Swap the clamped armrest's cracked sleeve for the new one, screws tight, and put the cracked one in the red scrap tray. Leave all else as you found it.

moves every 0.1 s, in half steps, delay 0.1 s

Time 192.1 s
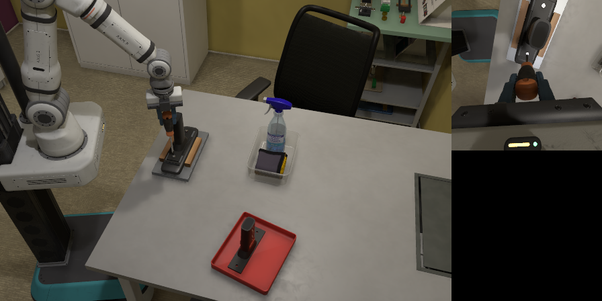C546 R446743519499600500597501523031e379619513

R500518500500480500500
R500514500500538500500
R497506499500584500500
R497506499500608500500
R500506500500614500500
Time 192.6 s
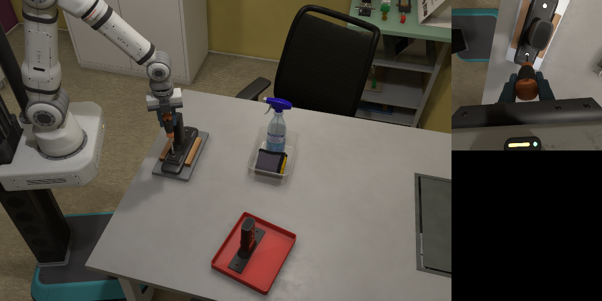C546 R445744519500600500600500507031e381619513

R500506500500616500500
R500506500500616500500
R500506500500616500500
R500506500500614500500
R500504500500614500500
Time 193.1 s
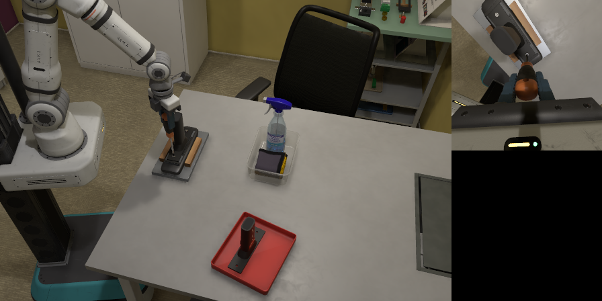C546 R445744519500600500560500420031e381619513

R502504499500616500500
R502504499500616500500
R502504499498616501500
R502504499498614501500
R502504499498614501500
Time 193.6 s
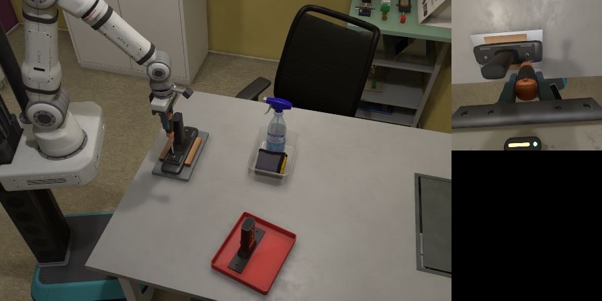C546 R445744519500600500466500406031e381619513

R501504497500616500500
R501504497500616500500
R501504497498616501500
R502504499498614501500
R499504498498614501500
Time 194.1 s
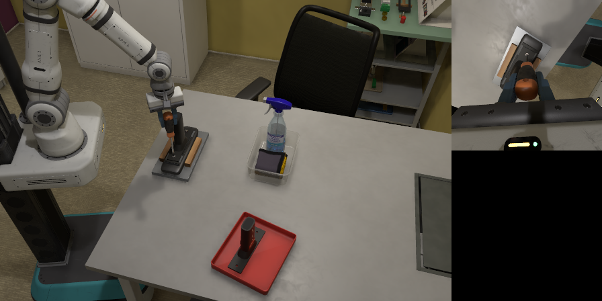C546 R446744519500600501403500477031e381619513

R499504498500614500500
R499504496500616500500
R499504498501616502500
R499504498499616503500
R499504498499608503500
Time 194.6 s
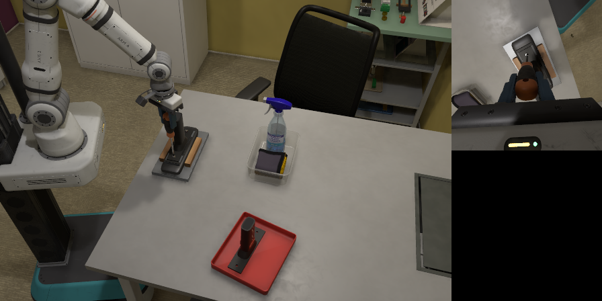C546 R446745519500600501428500569031e381619513

R499504498498570501500
R499504498500530500500
hold
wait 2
R499494498
R499488498498494501500
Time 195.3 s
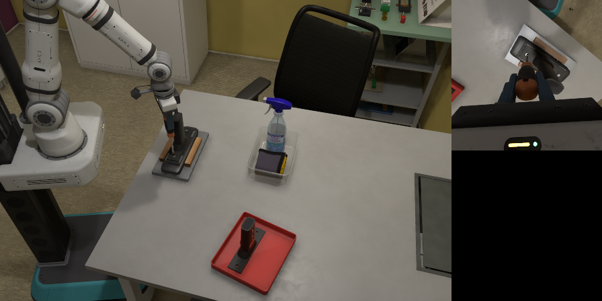C546 R446745519500600500461500592031e381619513

R498486501498458501500
R499492503498416501500
R501498502500392500500
R500500500500388500500
R498500501500388500500
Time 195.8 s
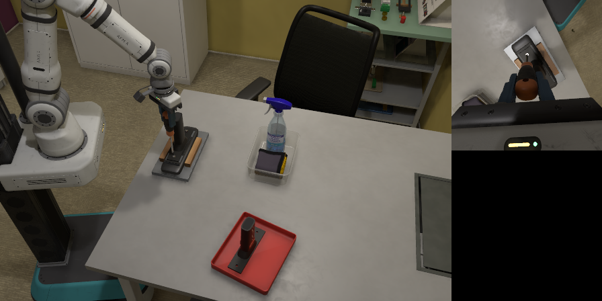C546 R446743519500600500423500564031e380619513

R498500501500388500500
R498500501500386500500
R500500500498386501500
R498498501498388501500
R498498501500388500500
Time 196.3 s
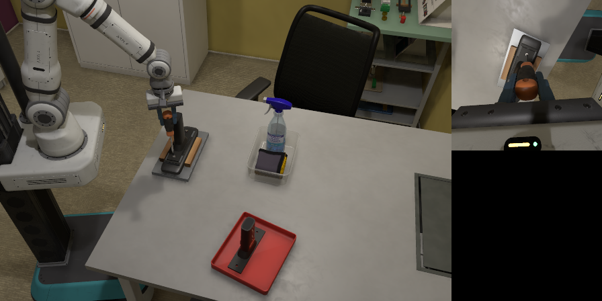C546 R446743519500600500405500470031e380619513

R498500501500388500500
R499500498500386500500
R500500500498386501500
R499498498498388501500
R497498499498388501500
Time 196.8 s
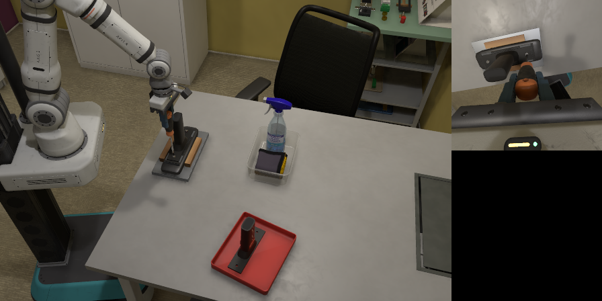C546 R446743519500600500473500404031e380619513

R499500498500386500500
R500500500500386500500
R499500498500388500500
R499498498500388500500
R499500498500388500500
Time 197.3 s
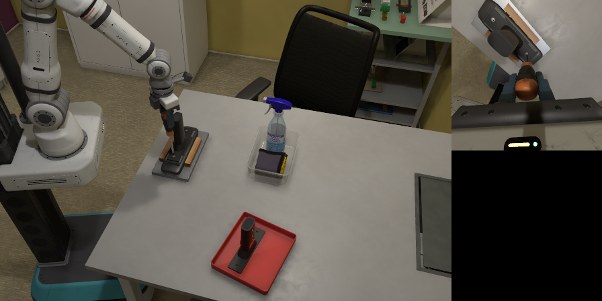C546 R445743519500600500566500424031e379619513

R502500499500386500500
R502500499497386499500
R502498499499386498500
R500500500500394500500
R500508500500432500500
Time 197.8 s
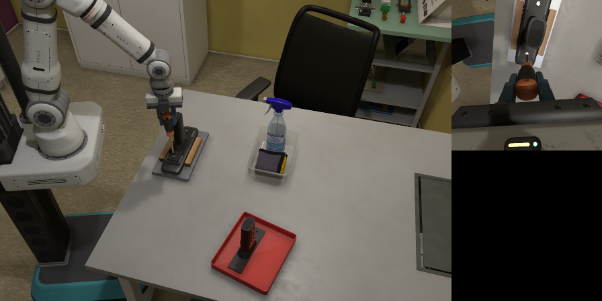C546 R446743519500600500599500514031e380619513

R500516500500480500500
R500514500500540500500
R498506501500584500500
R498506501500610500500
R500506500500616500500
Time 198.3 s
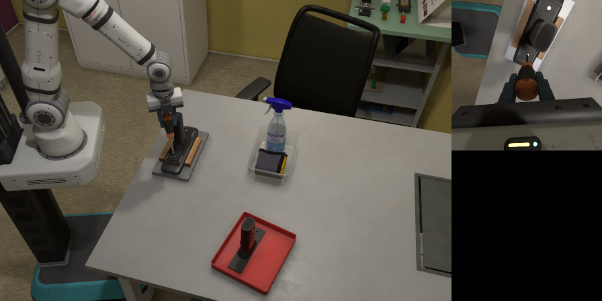C546 R446745519500600500599500516031e381619513

R500506500500616500500
R500504500500616500500
R500504500500616500500
R500504500500616500500
R500504500500616500500
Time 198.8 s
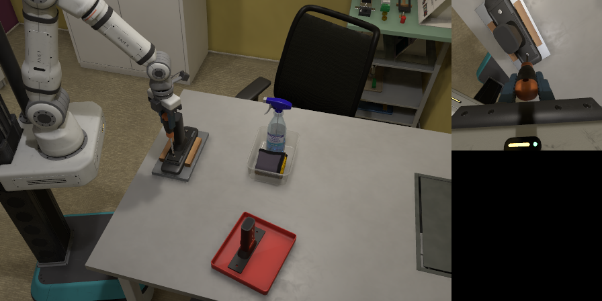C546 R445745519500600500567500426031e381619513

R500504500500616500500
R502504499500616500500
R502504499500616500500
R502504499500616500500
R502504499500616500500
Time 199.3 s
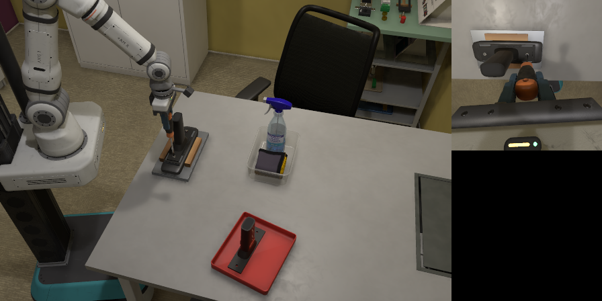C546 R445745519500600500474501403031e381619513

R502504499500616500500
R502504499501610502500
R499504498500574500500
R499504498498534501500
R499504498498512501500
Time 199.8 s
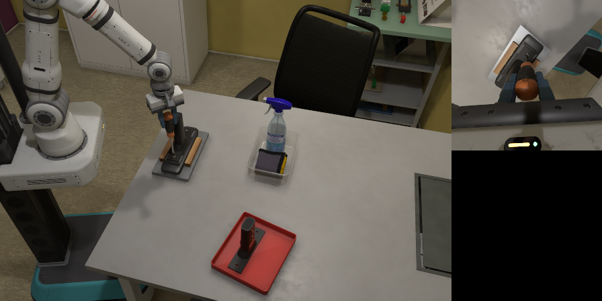C546 R446745519500600500409500458031e381619513

R500504500
hold
R500504500500500500500
R500502500500488500500
R500494500501484502500
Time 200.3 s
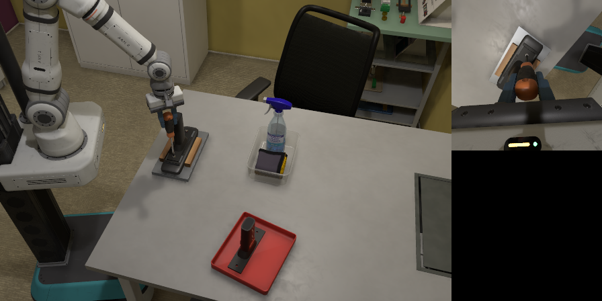C546 R446745519500600500408500460031e381619513

R500484500500488500500
R488472507500472500500
R467466521500434500500
R456464536500400500500
R461466549500388500500
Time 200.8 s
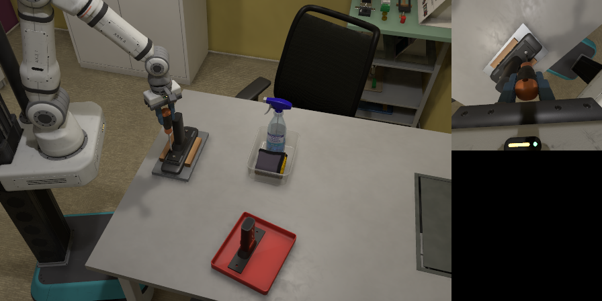C546 R443740521500600500423500436031e375618513

R471472558501388502500
R482480567499388503500
R497484570500386500500
R507490570500386500500
R522496564500388500500
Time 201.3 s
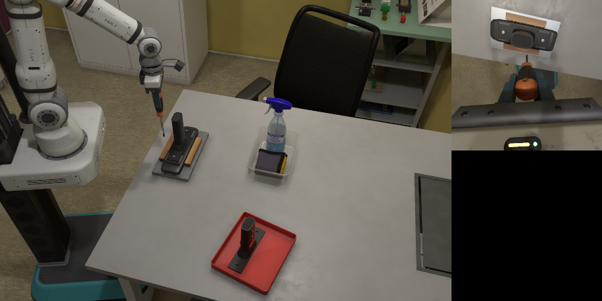C546 R437734536500600499511499401031e368617514

R533504560500388500500
R543510552500388500500
R551514543500386500500
R558522529500386500500
R561528515500388500500
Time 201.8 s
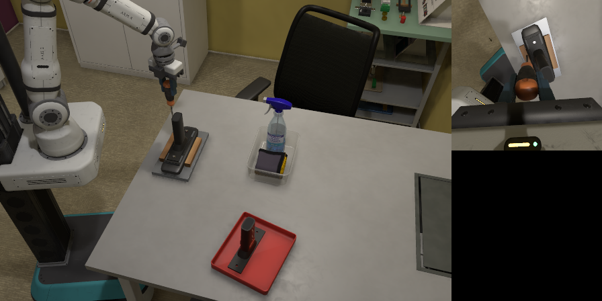C546 R446735550500600499589500455031e379619521

R549526505500412500500
R525514499502452499500
hold
R497498499
hold
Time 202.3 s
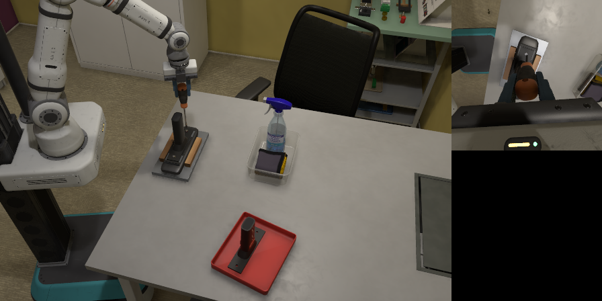C546 R455740552500600500599500514031e389622524

hold
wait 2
R498500501
hold
hold
R500498500
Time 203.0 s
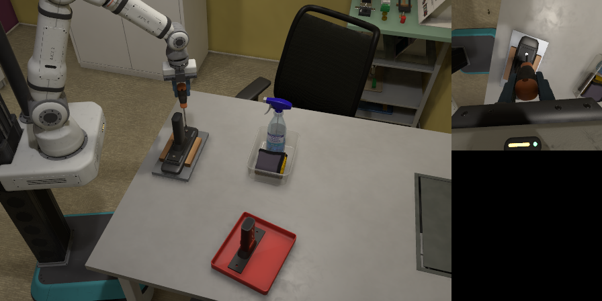C546 R455740552500600500599500514031e389622524

hold
R500500500
R499506498
R497512499
R497516499
R500514500
R500512500
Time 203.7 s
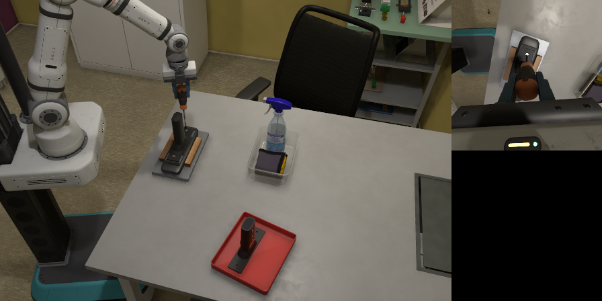C546 R455742552499600500599500514031e390623525

R500510500500508500500
R500506500500546500500
R500502500500588500500
R500502500500614500500
R500502500500618500500
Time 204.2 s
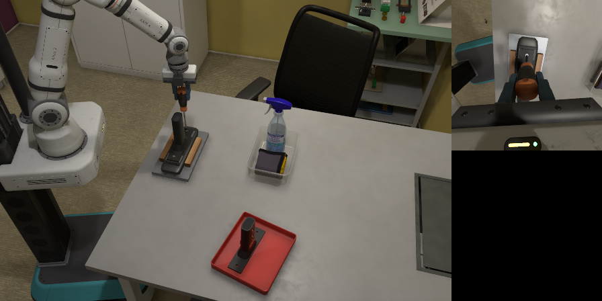C546 R455744552500600500599500484031e391623525

R502502499500618500500
R501502497500620500500
R501502497500620500500
R499502498500620500500
R500502500500620500500
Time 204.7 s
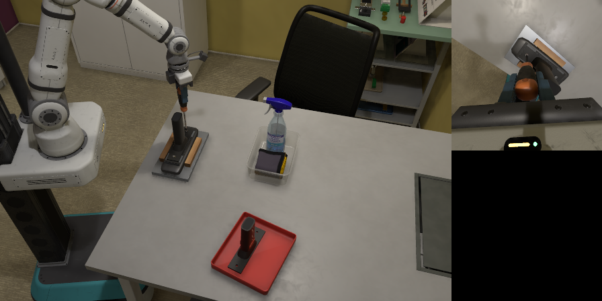C546 R455744552500600500536500407031e391623525

R500502500500620500500
R501502497500618500500
R501502497500618500500
R501502497500620500500
R499502498500620500500
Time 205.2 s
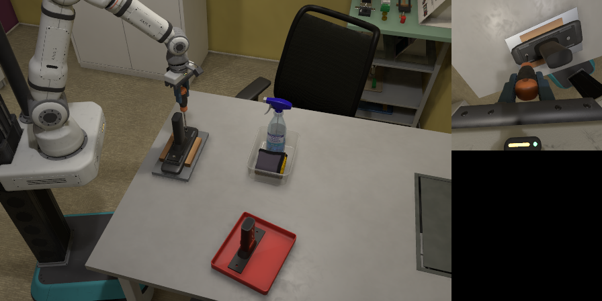C546 R455744552500600500438500422031e391623525

R499502498500620500500
R499502498500618500500
R500502500498618501500
R500502500498618501500
R499502498500620500500
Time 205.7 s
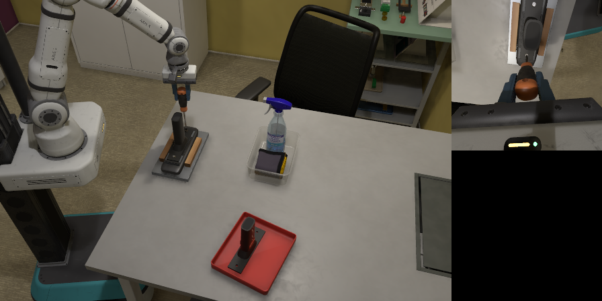C546 R455744551500600500401500514031e391623525

R499502498500612500500
R499502498500572500500
R500502500498530501500
hold
hold
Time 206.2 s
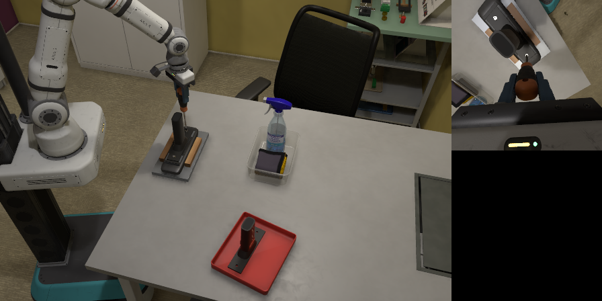C546 R455744551500600500437499578031e391623525

hold
R499494498
R499486498500492500500
R499486498499454498500
R500494500499414498500
R501500502498392501500
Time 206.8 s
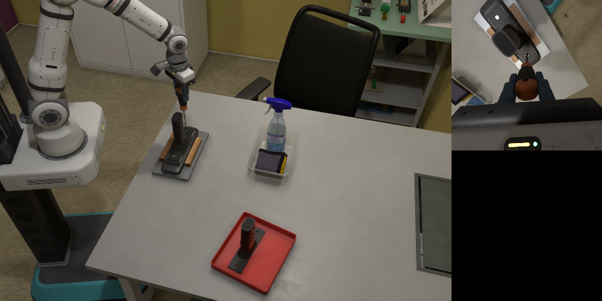C546 R455742551500600500429500570031e390623524

R503500501498388501500
R502498499500388500500
R500498500500388500500
R500498500500388500500
R501500502500386500500
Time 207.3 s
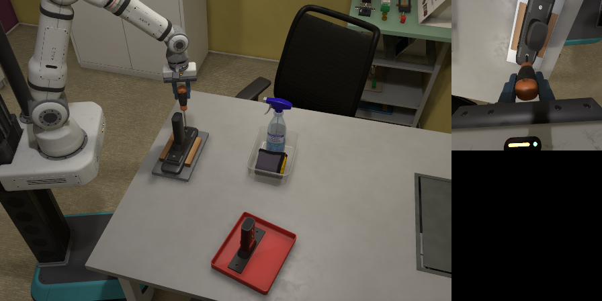C546 R455742551500600500402500481031e390623525

R500500500500386500500
R500500500500386500500
R500498500500388500500
R501498502500388500500
R501498502500388500500
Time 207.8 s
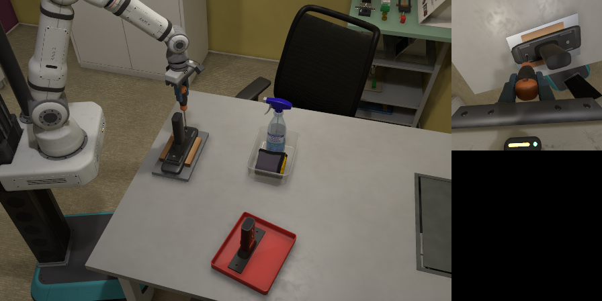C546 R455742551500600500462500407031e390623525

R500500500500386500500
R500500500499386498500
R498500501499388498500
R498498501497388499500
R498498501498386501500
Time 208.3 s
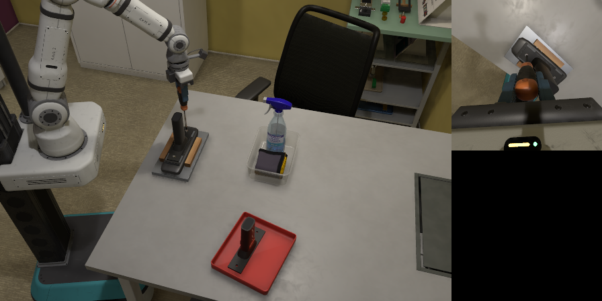C546 R455742552500600500557500418031e390623525

R500498500500386500500
R500500500500388500500
R498500501500388500500
R498500501500386500500
R499498498500386500500
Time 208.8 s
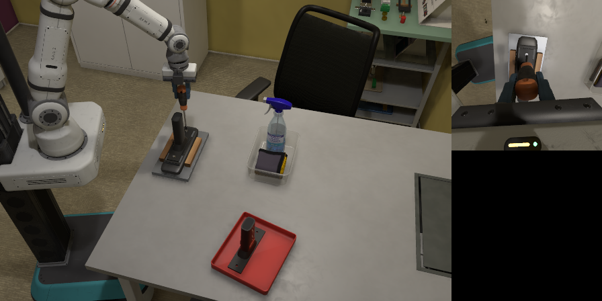C546 R455742552500600500600500503031e390623525

R499500498499394498500
R499508498499432498500
R498518501500480500500
R498516501500540500500
R500508500500584500500
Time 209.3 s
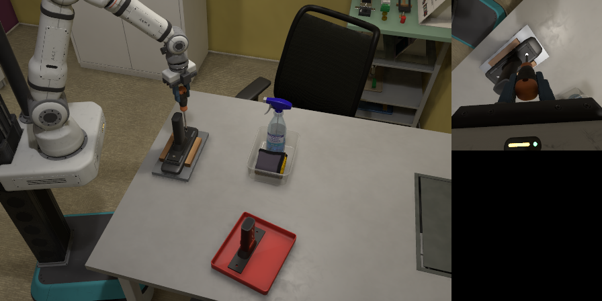C546 R455744552500600500575500566031e391623525

R500506500500608500500
R502506499501614502500
R502506499500616500500
R500506500500616500500
R500506500500614500500
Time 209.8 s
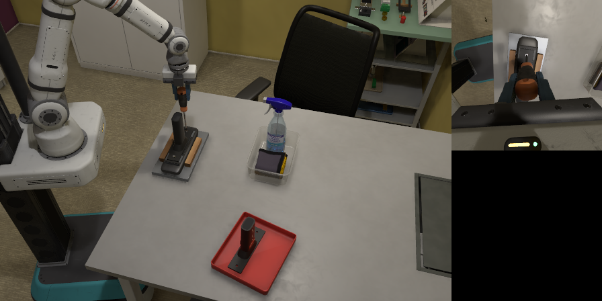C546 R455744552500600500599500486031e391623525

R502506499500614500500
R502506499500616500500
R501506497500616500500
R501506497500614500500
R501506497500614500500
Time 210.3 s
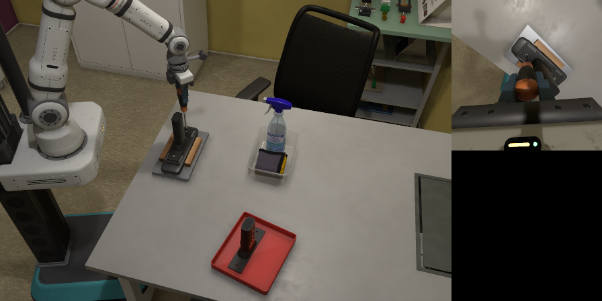C546 R455744552499600500542500409031e391623525

R499506498500616500500
R499506498500616500500
R499506498500616500500
R499504498500614500500
R499504498500614500500
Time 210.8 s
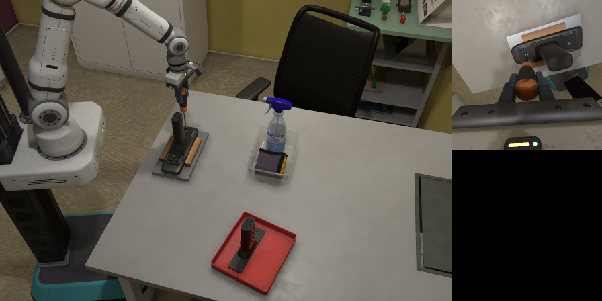C546 R455744552500600501447500415031e391623525

R499504498498614501500
R499504498498616501500
R499504498498616501500
R499504498500616500500
R499504498500614500500
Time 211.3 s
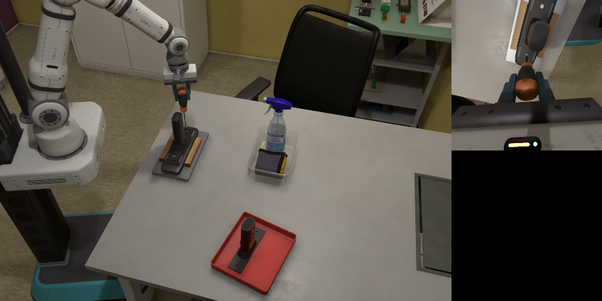C546 R455744551500600500400500498031e391623525

R499504498500614500500
R497504499498608501500
R500504500498572501500
hold
R499504498
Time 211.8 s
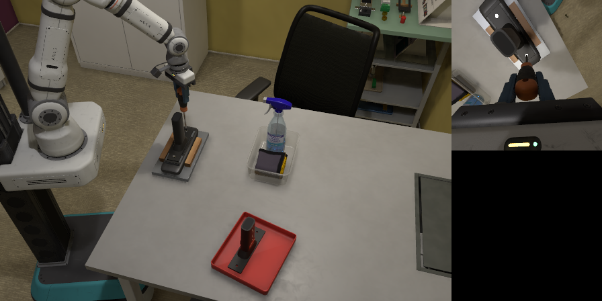C546 R455744552500600500435500576031e391623525

hold
hold
R499496498
R499488498498494501500
R499486498498458501500
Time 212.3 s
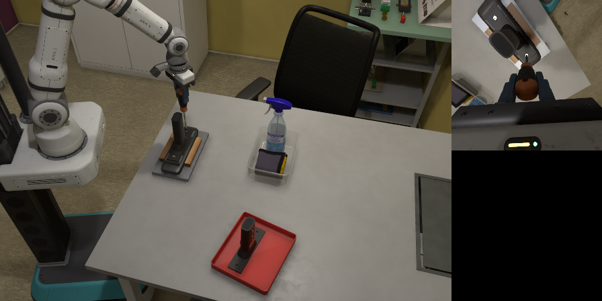C546 R455744551500600500436500577031e391623525

R500492500499416498500
R501498502500392500500
R500500500500388500500
R500498500500388500500
R502498499500388500500
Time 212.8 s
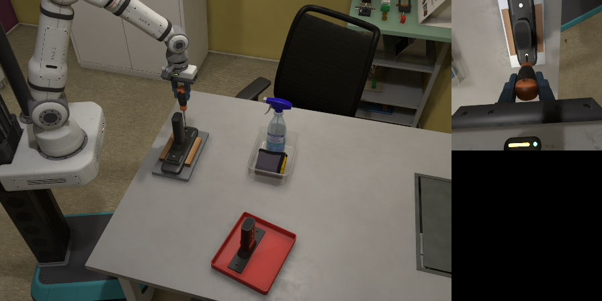C546 R455742551500600500402500520031e390623525

R500498500500388500500
R500500500500388500500
R500500500500386500500
R500500500500386500500
R500500500500386500500
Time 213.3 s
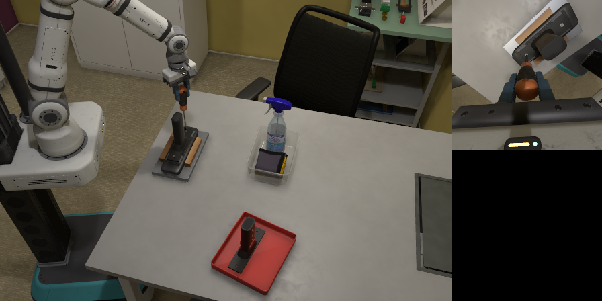C546 R455742551500600500430500429031e390623525

R500500500500388500500
R500498500499388498500
R501498502499388498500
R501498502500386500500
R500500500498386501500
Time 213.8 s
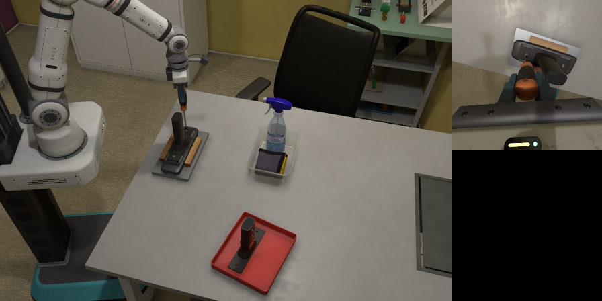C546 R455742551500600500521500402031e390623525

R500500500498388501500
R498500501499388498500
R498498501500386500500
R500498500500386500500
R500500500500388500500
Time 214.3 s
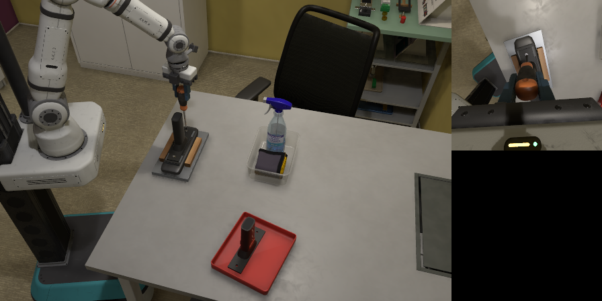C546 R455742552500600500593500464031e390623525

R500500500500388500500
R497500499499386498500
R498500501499394498500
R498508501500432500500
R500516500500480500500
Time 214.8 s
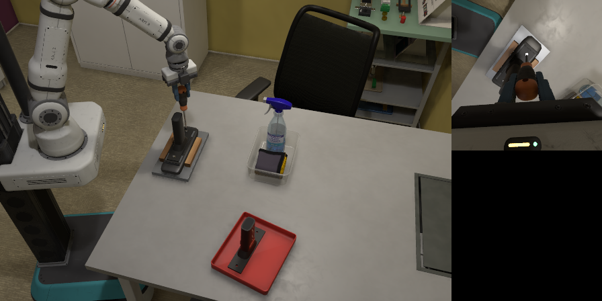C546 R455743552500600500582500557031e390623525

R502516499500538500500
R500506500500584500500
R500506500500608500500
R500506500500614500500
R500506500500616500500
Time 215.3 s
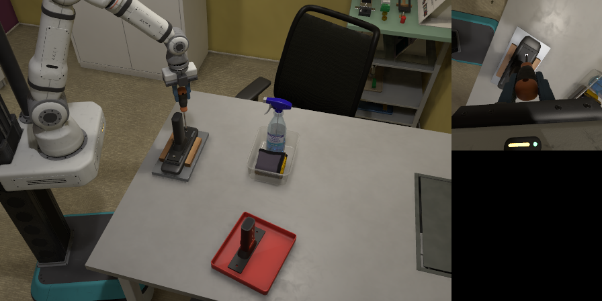C546 R455744552500600500597500526031e391623525

R502506499502616499500
R502506499502614499500
R502506499500614500500
R502506499500616500500
R501506497500616500500
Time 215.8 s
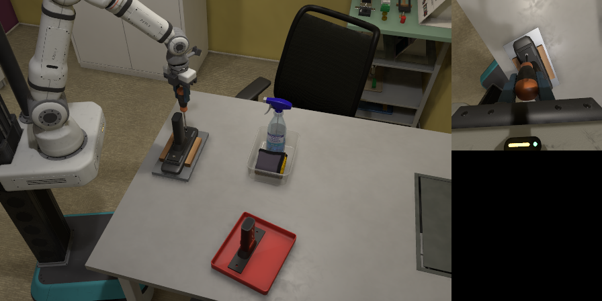C546 R455744552500600500574500433031e391623525

R501506497500616500500
R499506498500614500500
R499506498499614498500
R499506498499614498500
R501506497500616500500
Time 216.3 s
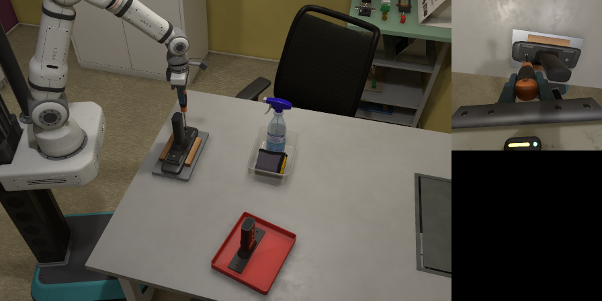C546 R455744552500600500485500401031e391623525

R501506497500616500500
R499504498498616501500
R499504498498614501500
R500504500498614501500
R499504498500614500500
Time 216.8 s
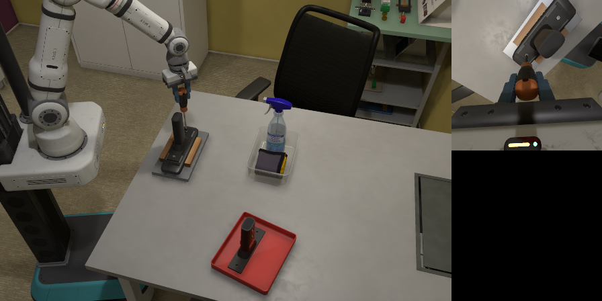C546 R455744551500600500409500459031e391623525

R499504498500616500500
R499504498500616500500
R500504500498616501500
R498504501498608501500
R498504501500570500500
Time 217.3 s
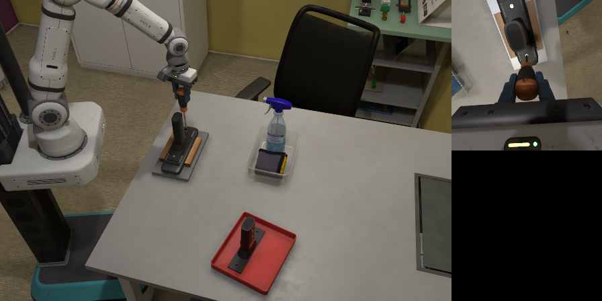C546 R455744551500600500416499554031e391623525

R499504498500530500500
hold
hold
hold
R499496498
R500488500497494499500
